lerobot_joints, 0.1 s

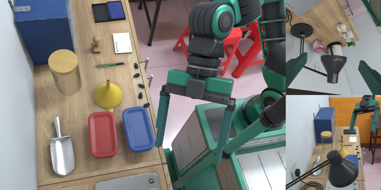R joints -22 44 118 98 23 54 147, 75 442 431, -75 22 -63, -51 -79 33, 120. Camera -48 634 997, 42 -19 -89, -20 -97 12
{"j1.pos": -22.0, "j2.pos": 44.0, "j3.pos": 117.8, "j4.pos": 98.4, "j5.pos": 23.3, "j6.pos": 53.9, "j7.pos": 147.5, "grip.pos": 94}

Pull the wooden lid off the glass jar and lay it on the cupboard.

{"j1.pos": -28.0, "j2.pos": 42.2, "j3.pos": 109.1, "j4.pos": 91.8, "j5.pos": 23.9, "j6.pos": 55.3, "j7.pos": 144.5, "grip.pos": 94}
